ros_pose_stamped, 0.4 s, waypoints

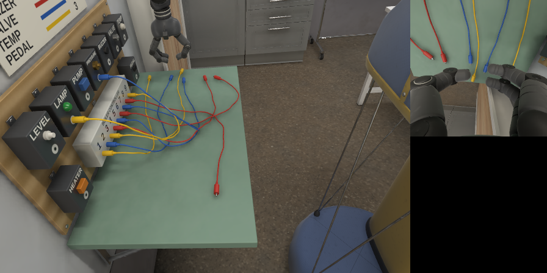R 759 -485 917, 0 -10 -100, 100 7 -1, 30, tips 0 -27 158, 15 26 160, -15 25 160. Base. Camera 534 523 1410, 10 -73 -67, -99 -4 -9
pose: {position: {x: 0.7588, y: -0.4855, z: 0.9173}, orientation: {x: 0.680, y: 0.732, z: -0.036, w: 0.033}}
gripper: {position: 0.0301}
thumb: {thumb_x: 0.0000, thumb_y: -0.0270, thumb_z: 0.1583}
index: {index_x: 0.0152, index_y: 0.0257, index_z: 0.1600}
middle: {middle_x: -0.0152, middle_y: 0.0254, middle_z: 0.1598}
base: {forward: 0.0000, left: 0.0000, turn_left: 0.000}

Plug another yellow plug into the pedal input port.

pose: {position: {x: 0.7503, y: -0.5685, z: 0.8570}, orientation: {x: 0.799, y: 0.599, z: -0.039, w: 0.030}}
gripper: {position: 0.0302}
thumb: {thumb_x: 0.0000, thumb_y: -0.0272, thumb_z: 0.1584}
index: {index_x: 0.0152, index_y: 0.0258, index_z: 0.1599}
middle: {middle_x: -0.0152, middle_y: 0.0255, middle_z: 0.1597}
base: {forward: 0.0001, left: 0.0000, turn_left: 0.000}
